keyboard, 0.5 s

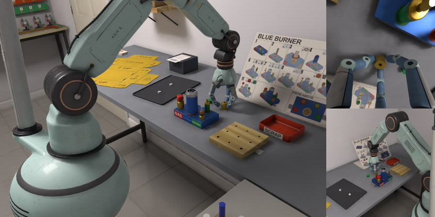R 198 517 993, -1 100 0, -52 0 86, 32, tips 0 -24 146, 21 12 147, -21 12 146. Base. Camera 1404, -4 46 88, 100 9 0

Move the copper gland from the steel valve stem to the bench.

> a31 r79 s35
